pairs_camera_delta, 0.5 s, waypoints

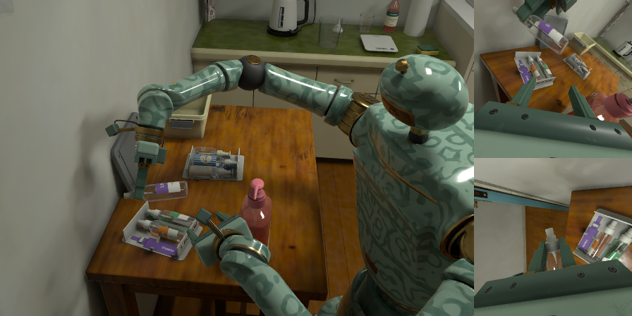R -226 81 967, -18 98 2, -24 -6 97, 24. L -69 151 935, -40 -15 90, 83 -48 29, 65. Base. Camera 1618, 1 -80 -60

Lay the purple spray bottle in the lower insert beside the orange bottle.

R: position x=-28 y=+57 z=+82 rotation rx=+28.4 ry=+27.6 rz=+13.9 grip=-5 | L: position x=+4 y=+1 z=-8 rotation rx=+0.0 ry=+0.0 rz=+0.1 | base forward=+0 left=+0 turn_left=+0.0
